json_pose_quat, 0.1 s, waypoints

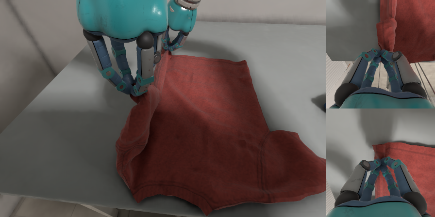R 586 -17 55, 26 27 -93, -75 -55 -37, 0, tips 0 -6 124, 9 0 124, 0 4 122, -5 0 124. L 323 43 125, 1 8 -100, 59 -80 -6, 1, tips 0 8 124, 8 0 125, 0 -6 125, -9 0 124. Base. Head 0 48. Camera 157 0 258, 67 0 -74, 0 -100 0
{"right": {"position": [0.586, -0.017, 0.055], "rotation": [0.182, -0.878, 0.438, -0.059], "gripper": 0.000, "thumb": [0.000, -0.006, 0.124], "index": [0.009, 0.000, 0.124], "middle": [0.000, 0.004, 0.122], "ring": [-0.005, 0.000, 0.124]}, "left": {"position": [0.323, 0.043, 0.125], "rotation": [0.038, -0.950, -0.310, -0.016], "gripper": 0.001, "thumb": [0.000, 0.008, 0.124], "index": [0.008, 0.000, 0.125], "middle": [0.000, -0.006, 0.125], "ring": [-0.009, 0.000, 0.124]}, "base": [0.000, 0.000, 0.000], "head": [0.000, 0.836]}

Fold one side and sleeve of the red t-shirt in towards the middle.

{"right": {"position": [0.586, -0.007, 0.056], "rotation": [0.183, -0.883, 0.429, -0.057], "thumb": [0.000, 0.023, 0.100], "index": [-0.029, 0.000, 0.088], "middle": [0.000, -0.030, 0.088], "ring": [0.032, 0.000, 0.086]}, "left": {"position": [0.320, 0.048, 0.126], "rotation": [0.038, -0.948, -0.316, -0.016], "gripper": 0.000, "thumb": [0.000, -0.022, 0.100], "index": [-0.032, 0.000, 0.085], "middle": [0.000, 0.033, 0.085], "ring": [0.030, 0.000, 0.087]}, "base": [-0.001, 0.000, -0.007], "head": [0.000, 0.835]}
